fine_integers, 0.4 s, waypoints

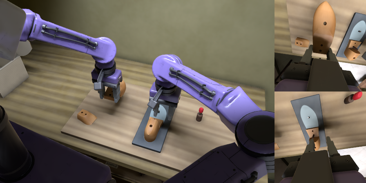R 479 -165 121, 0 0 -100, 9 -100 0, 42. L 459 44 140, 1 0 -100, 9 -100 0, 49. Base. Camera -47 -323 755, 65 32 -69, 43 -90 -1
47913,-16513,12126,-31379,-1453,-64,4218,45926,4358,13952,-31367,-1397,-141,4880,0,0,0

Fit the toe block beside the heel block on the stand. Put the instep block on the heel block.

59462,-28044,12135,-31407,-1449,-54,4218,47459,-12710,12457,-31368,-1393,-170,3800,-19,0,0
